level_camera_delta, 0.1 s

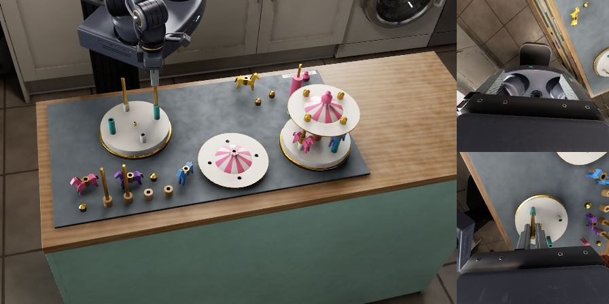R -147 1079 1164, 0 100 0, 9 0 -100, 9. L 70 853 1595, 0 100 0, -43 0 -90, 110. Base. Camera 1276, 4 76 64, 100 -6 0

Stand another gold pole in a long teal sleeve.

R500505500500500500491 L500500500500500500500 B500500500
